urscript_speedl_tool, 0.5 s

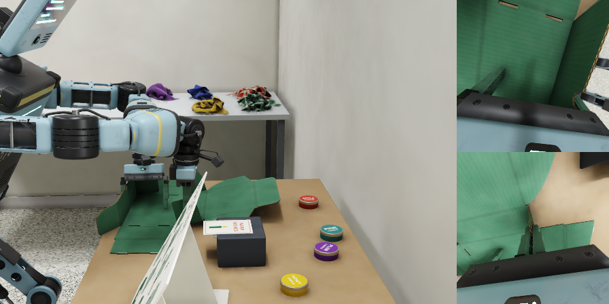R -116 520 1275, -3 100 0, 1 0 -100, 3. L -250 566 1396, 2 96 -29, -100 2 0, 108. Base. Camera 582, 0 28 96, 100 1 0

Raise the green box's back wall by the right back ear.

speedl(in_tool([-0.101, -0.002, 0.023, 0.00, 0.40, 0.00]), a=5) # right
rq_move(255) # right
speedl(in_tool([0.001, 0.000, 0.001, 0.00, 0.00, 0.00]), a=5) # left
rq_move(0) # left
set_base([0.000, 0.000, 0.000])
